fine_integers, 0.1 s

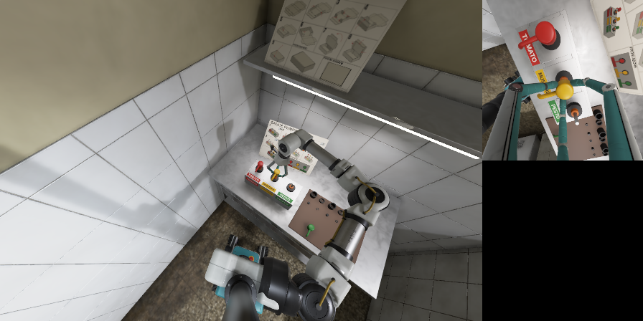R 558 -41 221, 3 3 -100, 41 -91 -1, 31, tips 0 -17 198, 21 12 199, -21 13 199. Base. Camera 49 15 1095, 51 17 -85, 31 -95 0
55835,-4061,22148,-30536,-6528,-525,3117,0,-1719,19807,2070,1241,19908,-2102,1283,19913,0,0,0

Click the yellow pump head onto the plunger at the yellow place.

55840,-4006,21084,-30520,-6520,-543,1632,0,-490,19462,-317,285,19105,268,331,19113,0,4,-1
